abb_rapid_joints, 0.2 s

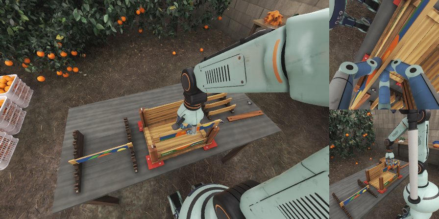R joints -1 -8 133 1 51 0, 272 9 238, -7 1 -100, 100 1 -7, 3, tips 0 -12 146, 4 5 146, -8 5 144. Torso joints 277. Base. Head -18 52. Camera 44 186 721, 59 -20 -79, -32 -95 0
MoveAbsJ [-1.3,-7.9,133.3,0.7,50.8,0.5], vmax, fine, tool0;
g_MoveTo 3.0;
Set_thumb [0.0,-12.1,146.5];
Set_index [3.6,5.5,145.6];
Set_middle [-8.1,5.4,144.5];
Set_torso [277.3];
Set_base [0.0,0.0,0.0];
Set_head [-18.5,51.9];

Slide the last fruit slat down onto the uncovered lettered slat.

MoveAbsJ [-1.4,-5.8,134.8,0.0,47.2,1.0], vmax, fine, tool0;
g_MoveTo 0.2;
Set_thumb [0.0,1.2,140.0];
Set_index [-7.5,-5.5,136.6];
Set_middle [3.6,-2.6,136.6];
Set_base [0.0,-0.1,0.0];
Set_head [-18.4,51.9];
